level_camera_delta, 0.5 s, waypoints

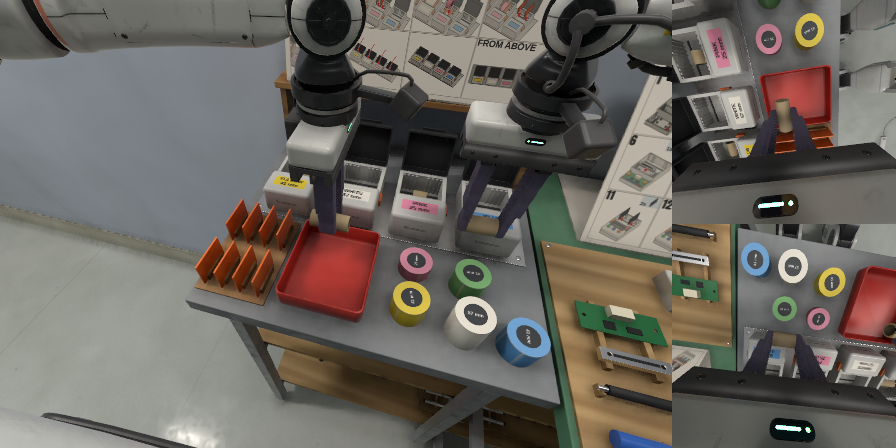R 208 331 293, 1 100 1, -96 0 26, 40. L -8 332 307, 1 100 1, -27 1 -96, 24. Base. Head 12 49. Camera 427, 0 75 66, 100 0 0

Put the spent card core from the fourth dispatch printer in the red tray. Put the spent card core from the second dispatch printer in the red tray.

R496500492499500501493 L485526455499500501495 B500500500 E501500
